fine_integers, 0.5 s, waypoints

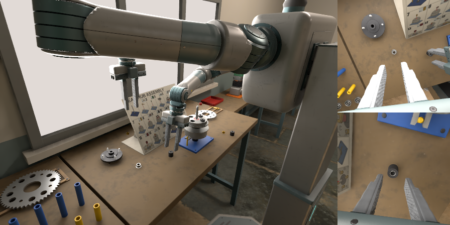R 369 247 60, -5 20 -98, -97 -25 0, 45. L 428 415 297, 0 -1 -100, -1 -100 1, 32. Base. Camera -228 752 579, 71 -58 -40, -63 -78 1
36906,24710,5978,-23758,18343,2507,4503,42838,41473,29749,31324,-147,32,3151,0,0,0

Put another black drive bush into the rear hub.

37313,24263,3217,-23787,18322,2514,4503,42846,42005,29813,31401,-133,21,3151,3,-1,4
